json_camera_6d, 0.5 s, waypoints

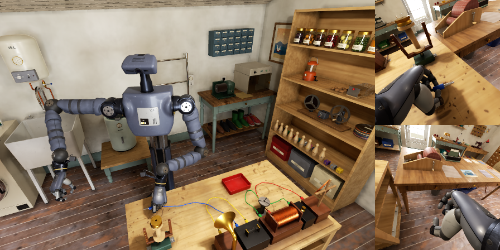R -614 374 991, 38 84 38, -24 49 -84, 14, tips 17 26 106, 18 67 108, 6 44 74, -10 40 66, -21 39 60. L -191 461 1042, -32 85 43, -23 -51 83, 2, tips 18 -34 106, 18 -57 108, 7 -44 64, -10 -41 57, -22 -41 52. Base. Camera 1798, -4 -86 -50
{"right": {"position": [-0.614, 0.374, 0.991], "rotation": [0.891, -0.227, -0.392, -0.242, 0.492, -0.836], "gripper": 0.014, "thumb": [0.017, 0.026, 0.106], "index": [0.018, 0.067, 0.108], "middle": [0.006, 0.044, 0.074], "ring": [-0.010, 0.040, 0.066], "little": [-0.021, 0.039, 0.060]}, "left": {"position": [-0.191, 0.461, 1.042], "rotation": [-0.919, -0.166, -0.357, -0.232, -0.505, 0.831], "gripper": 0.002, "thumb": [0.018, -0.034, 0.106], "index": [0.018, -0.057, 0.108], "middle": [0.007, -0.044, 0.064], "ring": [-0.010, -0.041, 0.057], "little": [-0.022, -0.041, 0.052]}, "base": [0.000, 0.000, 0.000]}

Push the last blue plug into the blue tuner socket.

{"right": {"position": [-0.614, 0.374, 0.991], "rotation": [0.891, -0.227, -0.392, -0.242, 0.492, -0.836], "gripper": 0.014, "thumb": [0.017, 0.026, 0.106], "index": [0.018, 0.068, 0.107], "middle": [0.006, 0.044, 0.074], "ring": [-0.010, 0.041, 0.067], "little": [-0.021, 0.039, 0.060]}, "left": {"position": [-0.091, 0.426, 1.037], "rotation": [-0.761, 0.017, -0.649, -0.566, -0.508, 0.650], "gripper": 0.000, "thumb": [0.019, -0.046, 0.099], "index": [0.021, -0.045, 0.100], "middle": [0.007, -0.045, 0.063], "ring": [-0.010, -0.042, 0.056], "little": [-0.021, -0.042, 0.051]}, "base": [0.000, 0.000, 0.000]}
